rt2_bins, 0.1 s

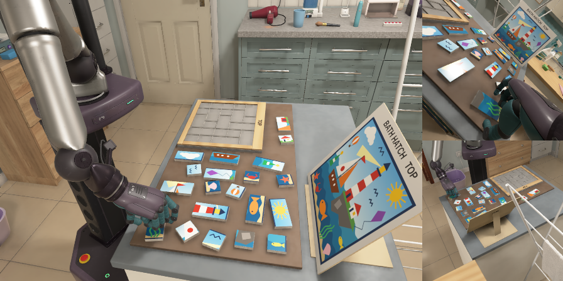R 498 -191 26, 0 0 -100, 82 57 0, 39, tips 15 10 115, 15 84 116, 6 43 74, -10 40 66, -22 39 60. Camera 883 -477 579, -48 66 -58, 83 55 -5

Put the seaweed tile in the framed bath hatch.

0 128 128 127 128 128 128 150 128 128 128 128 128 128 128 128 128 128 128 128 128 128 128
